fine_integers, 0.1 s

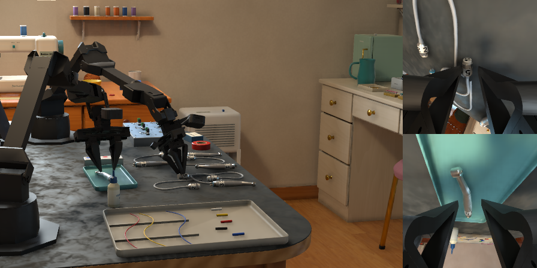R 257 -50 795, 15 -46 -88, 92 40 -5, 35. L 457 -50 781, 31 -37 -88, -22 87 -44, 25. Camera 289 -1803 1258, 12 97 -21, 99 -12 1
25744,-5005,79522,14794,22777,-4343,3487,45665,-4967,78079,-4145,27836,-6132,2451

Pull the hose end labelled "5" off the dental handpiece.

25235,-4803,82368,14645,22803,-4502,4561,44865,-3244,81062,-4077,27877,-6118,3261
